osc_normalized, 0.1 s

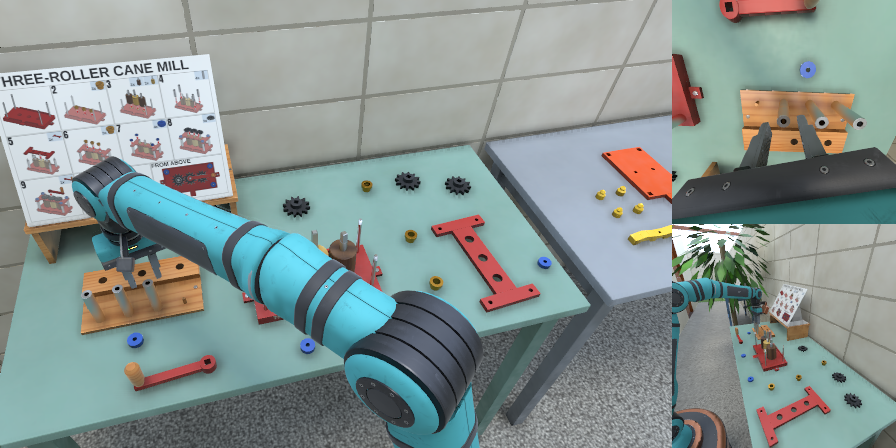R 788 179 118, 0 0 -100, 17 99 0, 37. Camera 127 289 869, 51 -47 -72, -65 -76 4

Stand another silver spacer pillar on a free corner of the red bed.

[0.003, 0.000, -0.041, 0.000, 0.000, 0.000, 0.33]
